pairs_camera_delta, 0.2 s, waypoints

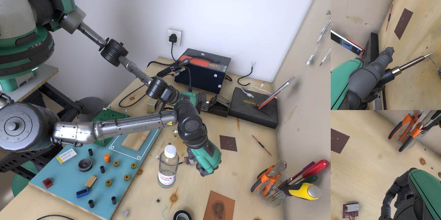R 98 161 591, -26 57 78, 90 44 -3, 0, tips 17 40 106, 19 51 107, 7 44 68, -10 41 61, -22 40 55. L 107 16 813, 20 37 91, -97 -7 24, 0, tips 66 -95 79, 22 -46 76, 5 -43 70, -12 -40 63, -29 -44 58. Base. Camera 558, 7 -77 -64

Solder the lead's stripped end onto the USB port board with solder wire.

R: position x=+0 y=+0 z=+0 thumb thumb_x=+0 thumb_y=+3 thumb_z=-1 index index_x=+1 index_y=-1 index_z=-1 middle middle_x=+0 middle_y=+0 middle_z=+0 ring ring_x=+0 ring_y=+0 ring_z=+0 little little_x=+0 little_y=+0 little_z=+0 | L: position x=-1 y=-2 z=-5 thumb thumb_x=-2 thumb_y=+0 thumb_z=+1 index index_x=+1 index_y=+0 index_z=-4 middle middle_x=+1 middle_y=-1 middle_z=-4 ring ring_x=+0 ring_y=-2 ring_z=-4 little little_x=+0 little_y=+0 little_z=-1 | base forward=+0 left=+0 turn_left=+0.0
